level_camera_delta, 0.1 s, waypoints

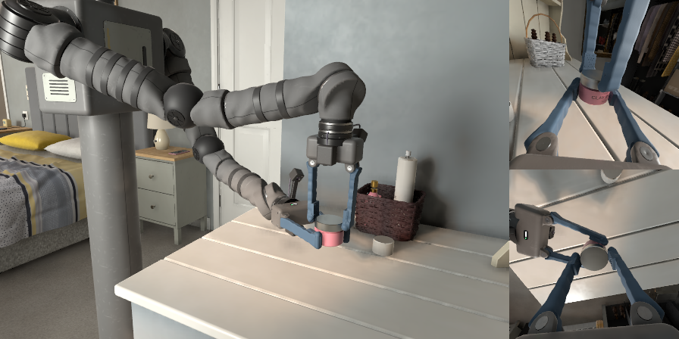R 154 264 697, 0 100 0, 82 0 -58, 56. L 155 302 693, 43 -1 -90, -90 0 -43, 52. Camera 1120, 0 23 97, 100 -1 0

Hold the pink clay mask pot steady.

R501500500500500500490 L500501502501500501492
